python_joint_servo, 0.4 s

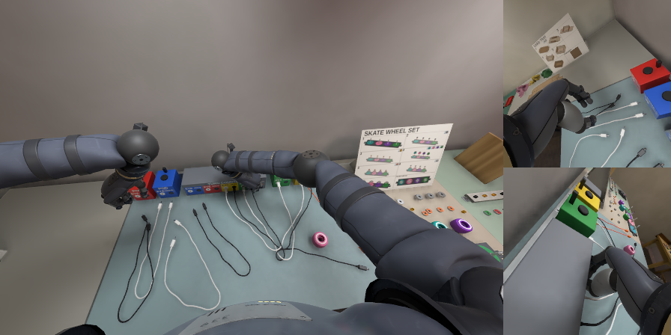R joints 69 -2 -102 54 -114 105 -19, 538 -60 47, 1 -1 -100, -17 -99 1, 6, tips 13 37 124, 25 58 126, 6 58 126, -10 43 56, -22 42 51. L joints 99 51 -108 122 -100 114 -10, 420 301 244, 5 1 -100, 17 -99 0, 24, tips 15 -27 124, 23 -66 125, 6 -67 125, -10 -40 66, -21 -39 60. Torso joints 773. Base. Head -7 50. Camera 127 -9 680, 64 -8 -77, -12 -99 0
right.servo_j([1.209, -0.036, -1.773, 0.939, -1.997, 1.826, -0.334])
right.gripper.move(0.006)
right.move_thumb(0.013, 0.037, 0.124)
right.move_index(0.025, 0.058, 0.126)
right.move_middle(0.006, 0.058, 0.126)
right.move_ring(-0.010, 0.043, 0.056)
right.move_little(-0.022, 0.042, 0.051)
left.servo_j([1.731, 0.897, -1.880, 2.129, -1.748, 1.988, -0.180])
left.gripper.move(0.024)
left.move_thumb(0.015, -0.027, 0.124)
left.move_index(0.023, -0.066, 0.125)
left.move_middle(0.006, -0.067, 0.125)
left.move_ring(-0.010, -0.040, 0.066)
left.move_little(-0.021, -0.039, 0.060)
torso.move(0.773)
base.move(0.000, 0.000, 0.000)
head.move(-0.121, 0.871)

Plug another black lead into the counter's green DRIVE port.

right.servo_j([1.209, -0.047, -1.775, 0.916, -1.998, 1.822, -0.347])
right.gripper.move(0.000)
right.move_thumb(0.015, 0.039, 0.123)
right.move_index(0.023, 0.057, 0.124)
right.move_middle(0.006, 0.058, 0.124)
right.move_ring(-0.010, 0.042, 0.059)
right.move_little(-0.021, 0.041, 0.054)
left.servo_j([1.730, 0.896, -1.880, 2.127, -1.749, 1.987, -0.182])
left.gripper.move(0.025)
left.move_index(0.024, -0.067, 0.125)
left.move_little(-0.021, -0.038, 0.060)
